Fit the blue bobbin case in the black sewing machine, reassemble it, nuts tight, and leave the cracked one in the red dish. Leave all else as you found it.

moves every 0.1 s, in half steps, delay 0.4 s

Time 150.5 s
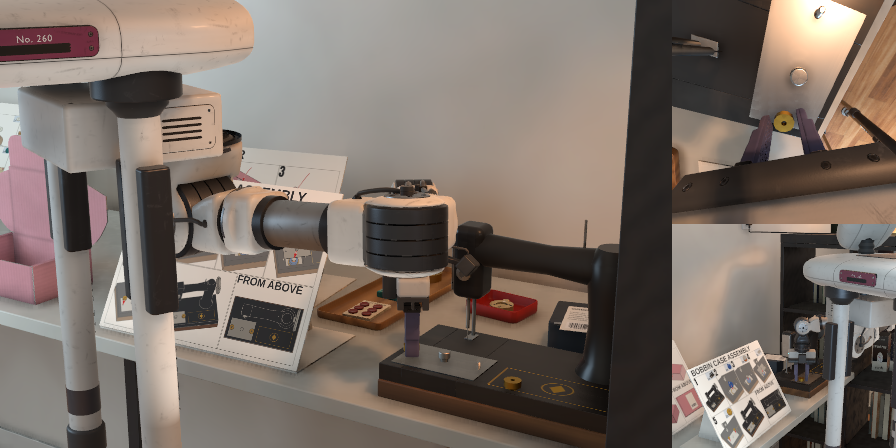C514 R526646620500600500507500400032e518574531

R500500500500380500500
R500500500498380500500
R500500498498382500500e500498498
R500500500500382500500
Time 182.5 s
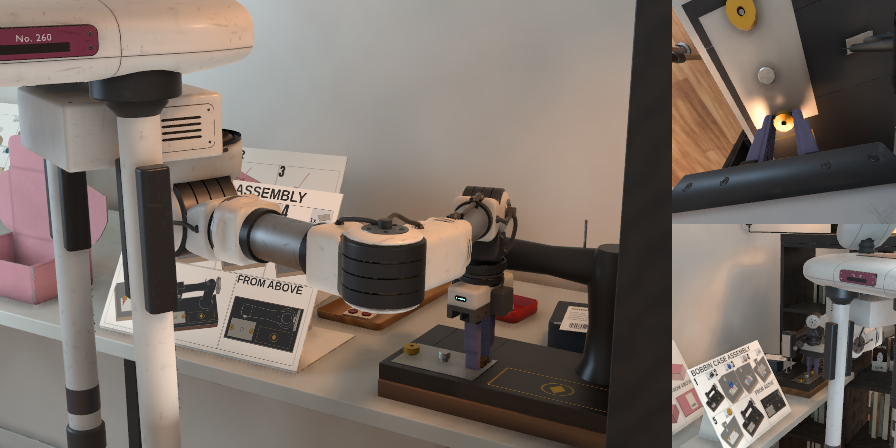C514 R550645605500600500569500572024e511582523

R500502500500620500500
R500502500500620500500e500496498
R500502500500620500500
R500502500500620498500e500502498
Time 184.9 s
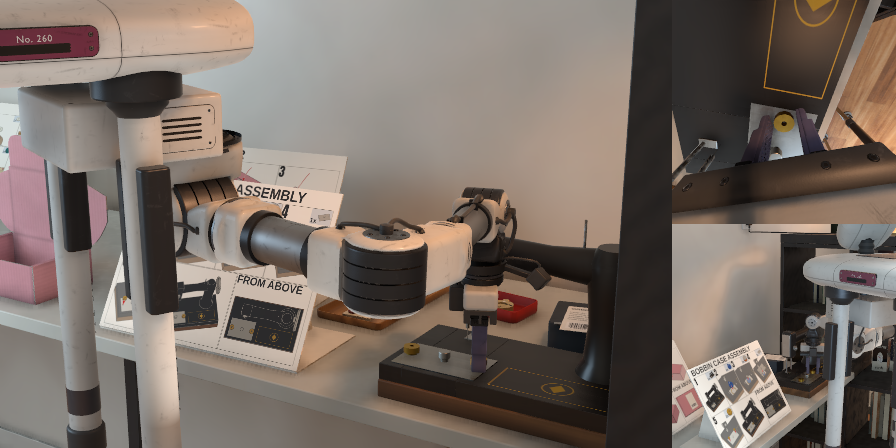C514 R550646605500600500497500400032e512583523

R500500498500380500500e498492500
R500500498498380500500
R500500500498382500500
R500500502500382500500e500498500
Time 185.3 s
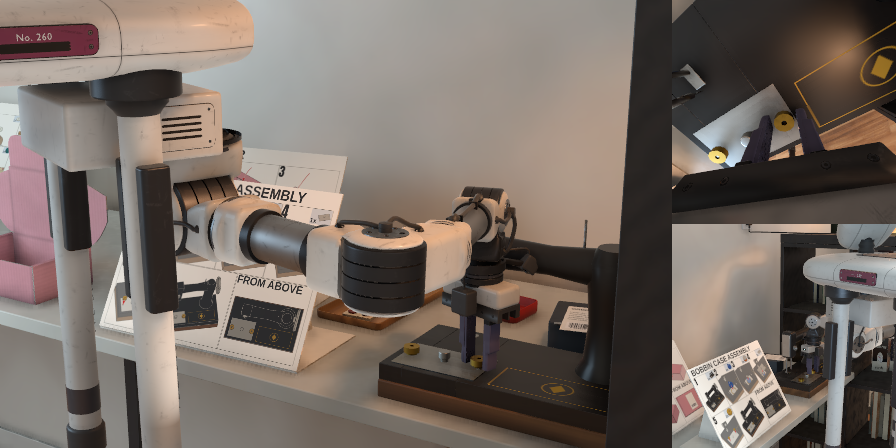C514 R550645605500600500571500430032e511583523

R500500500500382500500
R500500498500382500500
R500498500500382500500e500500500
R500500500500382500500
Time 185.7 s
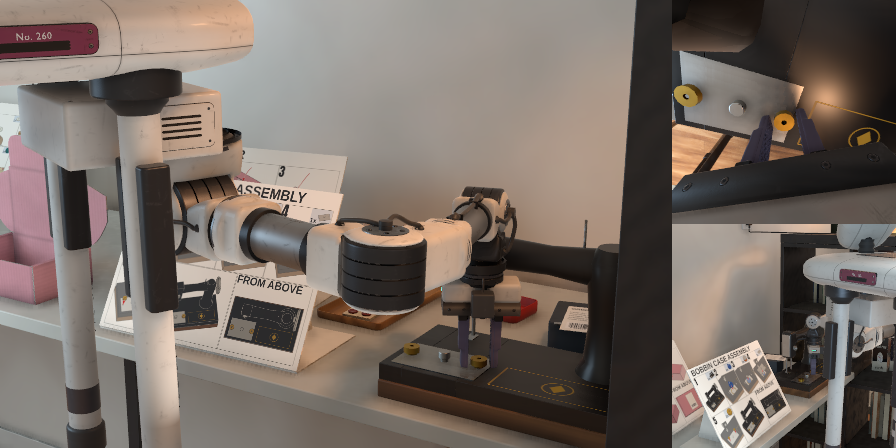C514 R550645605500600500600500506032e511582523

R500500500500388500468e500492500
R500502500500426500500
hold
hold
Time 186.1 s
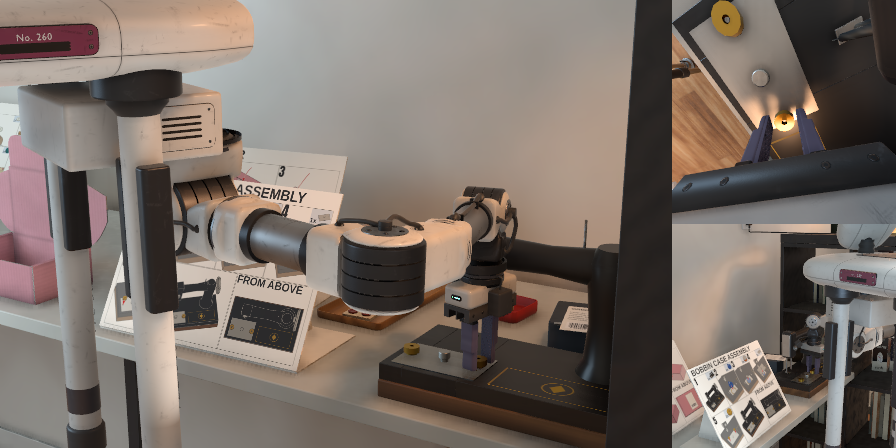C514 R550645605500600500563500577032e511582523

hold
hold
hold
hold
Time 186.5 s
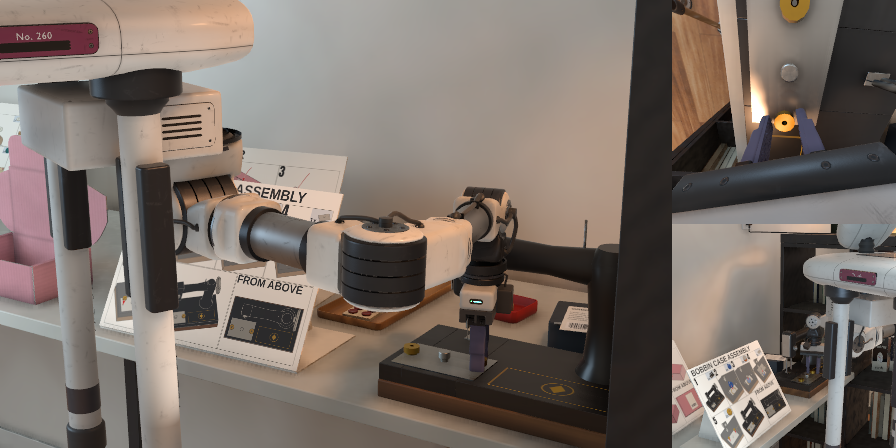C514 R550645605500600500525500597032e511581523

hold
hold
R500500500500508500500
R500500500500546500500
R500500500500588500500e500502500
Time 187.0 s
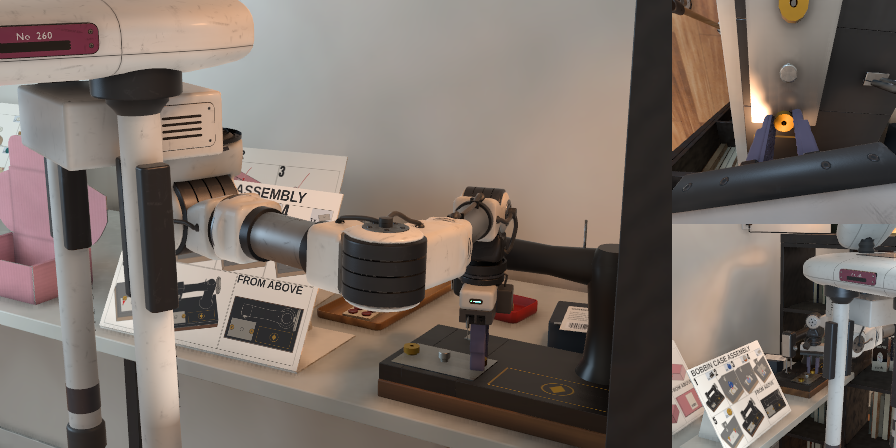C514 R550645605500600500526500597023e511581523

R500500500500612500500
R500500500500618500500e498498498
R500500500500618500500
R500498500500618500500
R500498500500618500500e500500500
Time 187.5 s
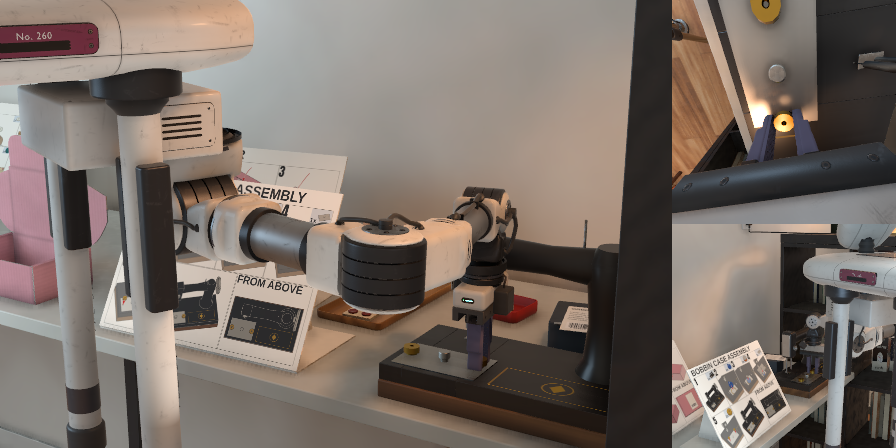C514 R550645605500600500553500585023e511582523

R500498500500620500500
R500498500500620500500e502496502
R500498500500618500500
R500498500500618500500e500502498
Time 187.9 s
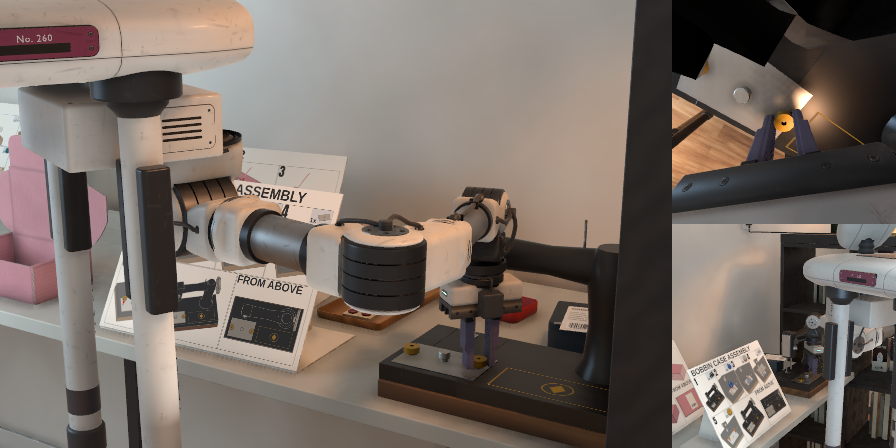C514 R550645605500600500598500519023e511582523

R500498500500618500500
R500498500500618500500e500500498
R500498500500618500500
R500498500500620500500e502498500
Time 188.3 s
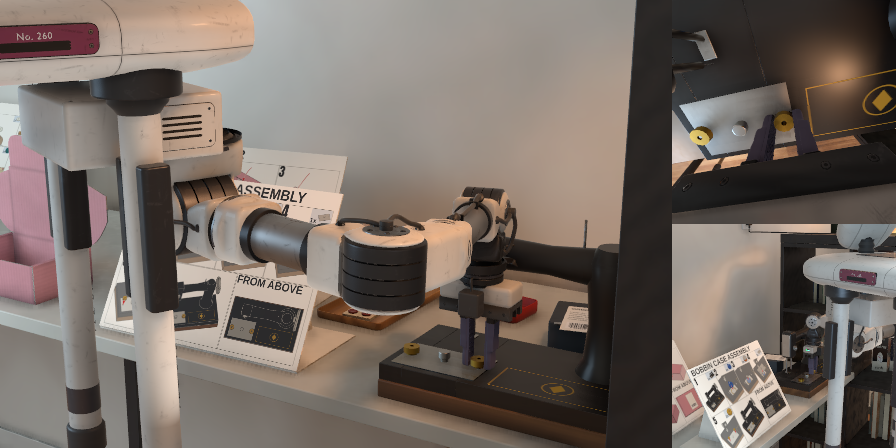C514 R550645605500600500580500440023e511582523

R500498500500612500500
R500498500500572500500
R500498500500530500500
hold
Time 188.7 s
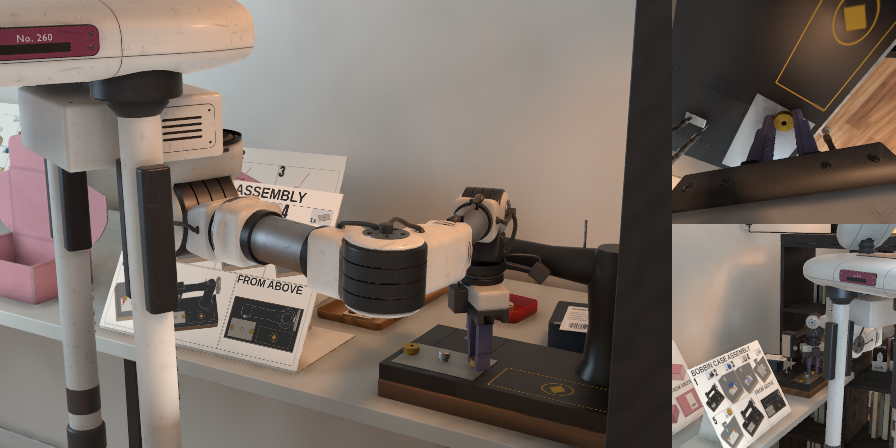C514 R550645605500600500510500400023e512583523

hold
hold
hold
hold
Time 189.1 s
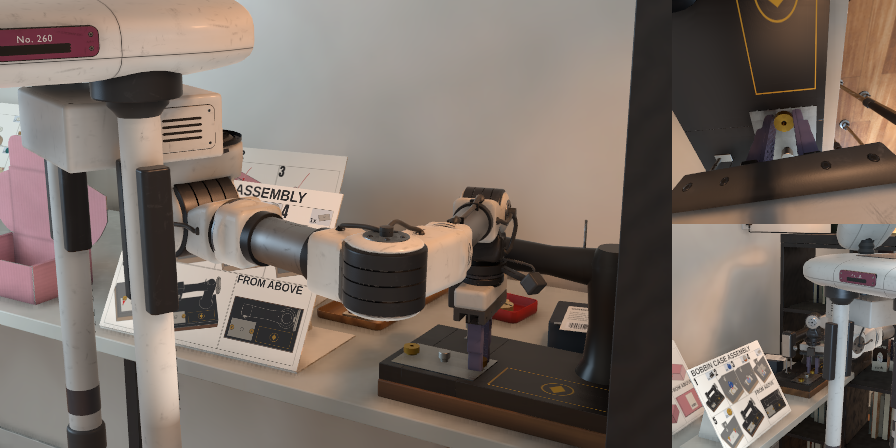C514 R550645605500600500458500409023e512584523

R500496498
hold
hold
R500496500500500500510
R500496500500500500509
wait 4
R500502500500476500500
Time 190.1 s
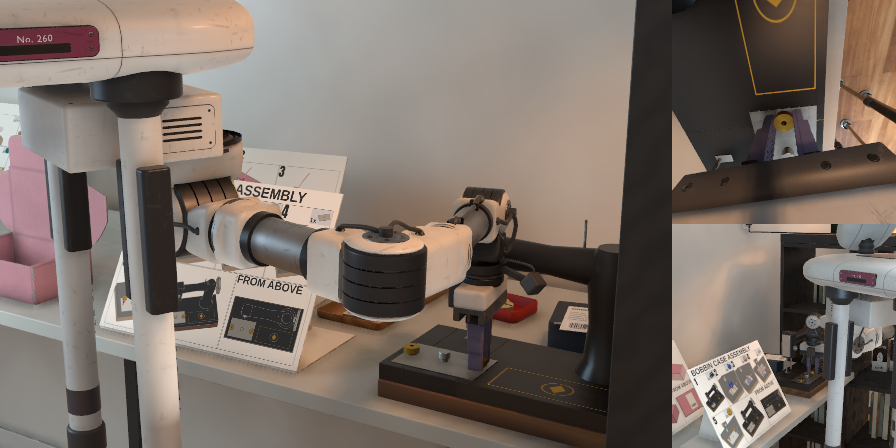C514 R550645605500600500458500409024e511584523

R500500500500432500500e502494500
R500500500500396500500
R500500500500382500500e500494498
R500502500500382500500
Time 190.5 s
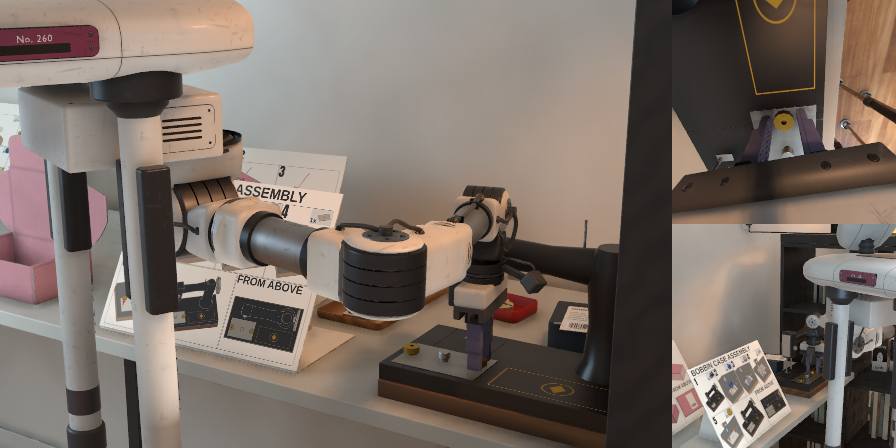C514 R550645605500600500459500409032e511584523

R500500500500382500500e500490502
R498500500500382500500
R500500500500380498500
R500500500500380498500e500496502
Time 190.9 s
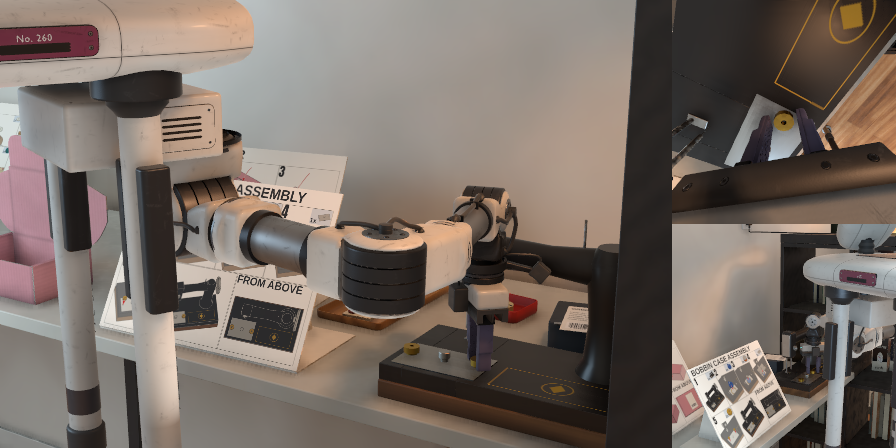C514 R550645605500600500528500404032e511583523

R500500500498382500500
R500500500498382500500
R500500500500382500500
R500500500500382500500
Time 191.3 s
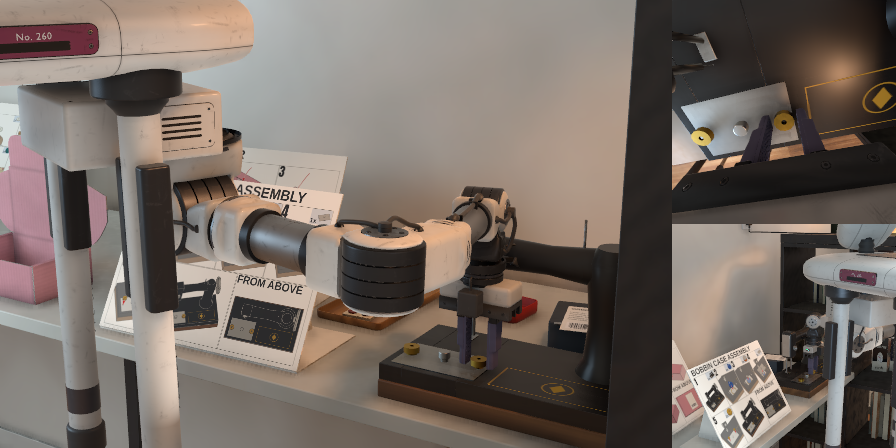C514 R550645605500600501590500456032e511583523

R500500500500382500500
R500500500500382500500
R500500500500382500500
R500500500500406500468
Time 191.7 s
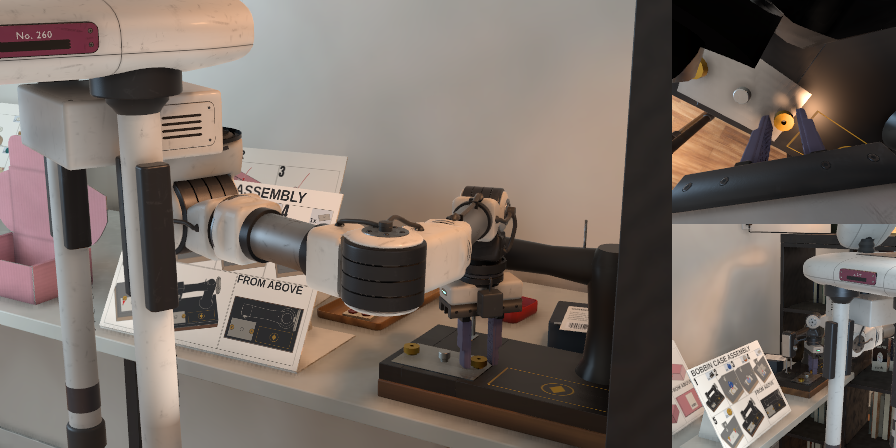C514 R550645605500600500593500536032e511582523

R500500500500450500500
hold
hold
hold
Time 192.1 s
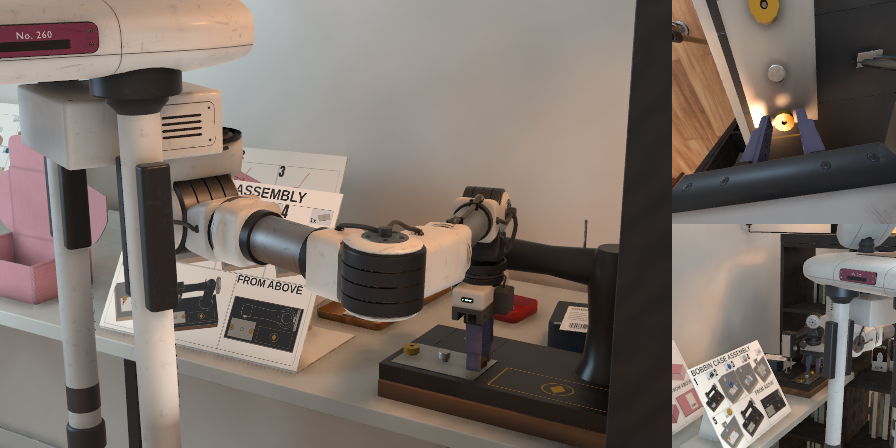C514 R550645605500600500537500593032e511584523

hold
R500500500500524500500
R500500500500568500500
R500500500500604500500
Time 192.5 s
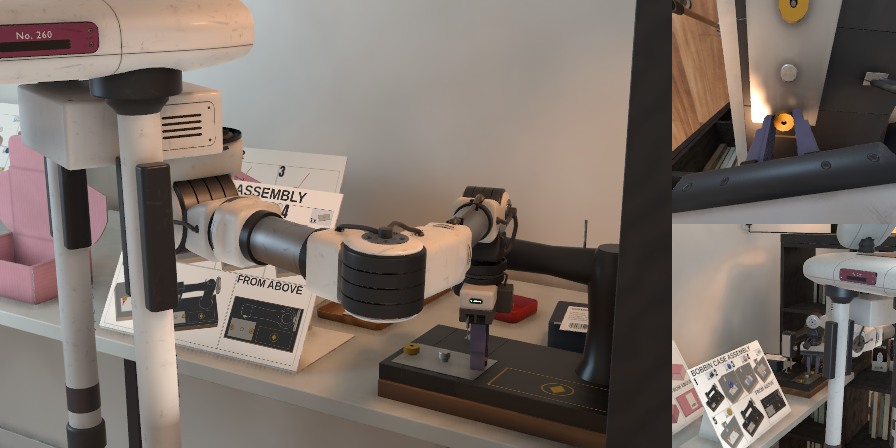C514 R550645605500600500526500597024e511584523

R500500500500616500500
R500500500500618500500
R500500500500618500500
R500500500500620500500
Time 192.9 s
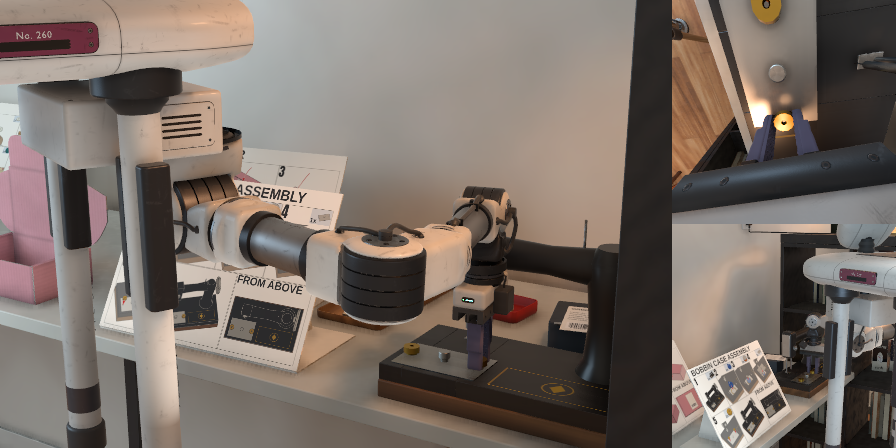C514 R550645605500600500553500585023e511585523

R500500500500620500500
R500500500500618500500
R500500500500618500500e504440498
R500500500500618500500
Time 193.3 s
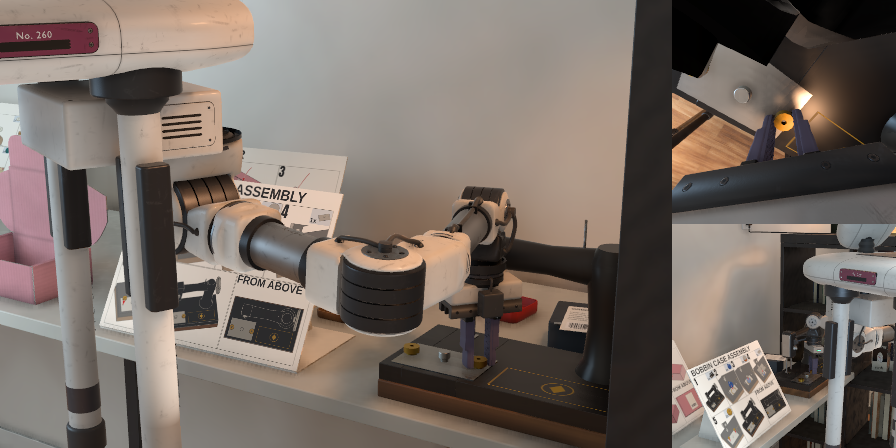C514 R550645605500600500598500519023e511588523

R500500498500620500500e502464498
R500500498500620500500
R500500500500618500500e500500498
R500498500500618500500
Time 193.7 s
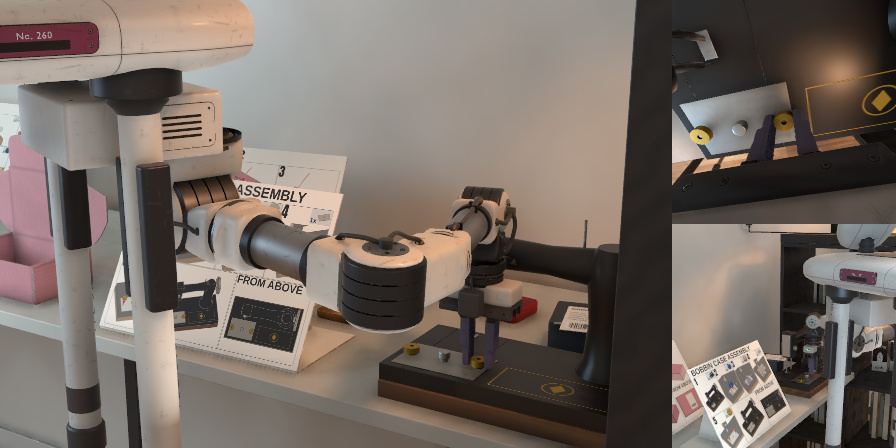C514 R550645605500600500580500440023e511587523

R500498500500618500500e500498498
R500498500500594500500
R500498500500550500500
hold
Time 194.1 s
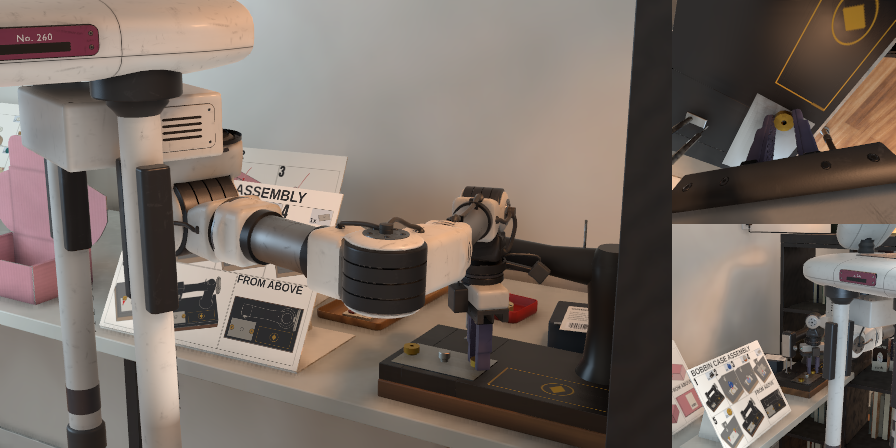C514 R550645605500600500510500400023e511583523

hold
hold
R500498500500500500510
R500498500500500500509
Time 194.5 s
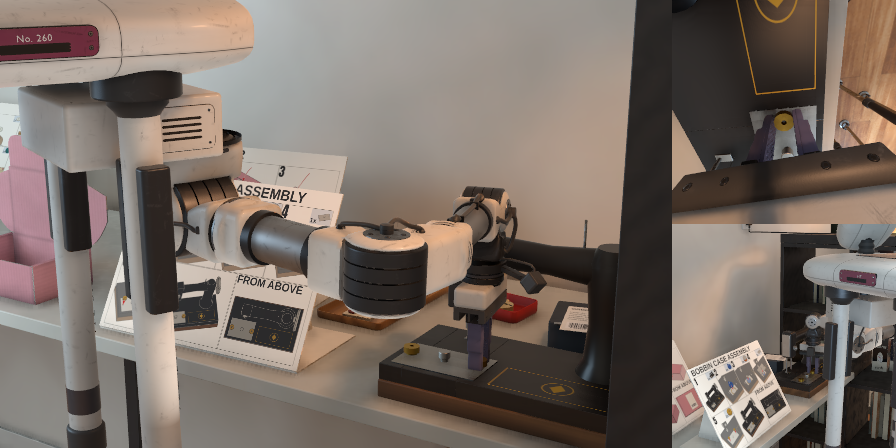C514 R550645605500600499458499409023e512583523

hold
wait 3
R500502500500476500500
R500502500500432500500e500498498
R498500500500396500500
